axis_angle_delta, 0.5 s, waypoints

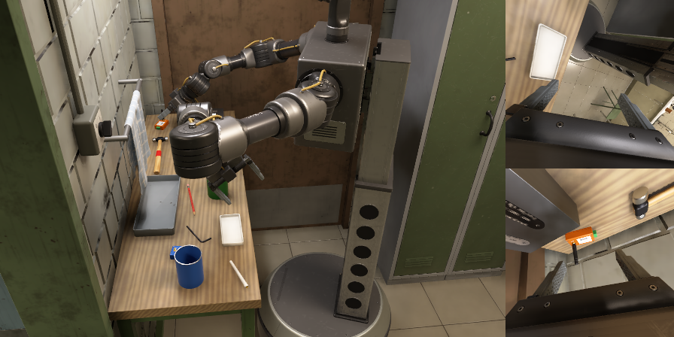R 748 -246 84, 74 -1 -67, 3 100 2, 91. L 252 303 171, -48 -26 -84, -70 -46 54, 110. Base. Camera -58 1333 971, 22 -80 -56, -97 -26 -1

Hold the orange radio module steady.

right position: 0.6 -0.9 -0.4; rotation: -0.65 0.67 -0.35 1.1
left position: 0.0 0.0 0.0
base: 0.0 0.0 0.0
